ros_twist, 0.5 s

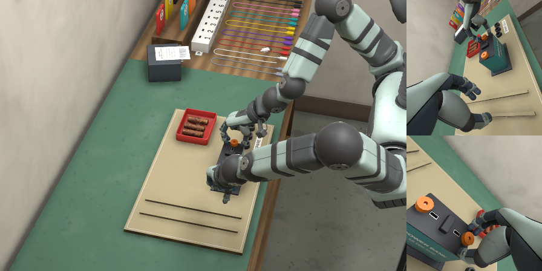R 477 -46 962, 1 0 -100, 98 -19 1, 33, tips 12 17 104, 20 62 105, 5 63 105, -9 34 52. L 466 192 998, 1 0 -100, -56 83 0, 34, tips 13 -16 104, 20 -63 105, 5 -63 105, -8 -34 55. Base. Camera 265 1356 2236, 16 -73 -66, -97 -23 2

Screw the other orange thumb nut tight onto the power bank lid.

right_twist: {linear: {x: 0.001, y: 0.001, z: 0.021}, angular: {x: 0.00, y: 0.00, z: 0.00}}
right_gripper: {position: 0.034}
right_thumb: {thumb_x: 0.000, thumb_y: 0.000, thumb_z: 0.000}
right_index: {index_x: 0.000, index_y: 0.000, index_z: 0.000}
right_middle: {middle_x: 0.002, middle_y: -0.001, middle_z: 0.000}
right_ring: {ring_x: 0.000, ring_y: 0.000, ring_z: 0.003}
left_twist: {linear: {x: 0.000, y: 0.000, z: 0.000}, angular: {x: 0.00, y: 0.00, z: 0.00}}
left_gripper: {position: 0.034}
left_thumb: {thumb_x: 0.000, thumb_y: 0.000, thumb_z: 0.000}
left_index: {index_x: 0.000, index_y: 0.000, index_z: 0.000}
left_middle: {middle_x: 0.000, middle_y: 0.000, middle_z: 0.000}
left_ring: {ring_x: 0.000, ring_y: 0.000, ring_z: 0.000}
cmd_vel: {linear: {x: 0.000, y: 0.000}, angular: {z: 0.000}}
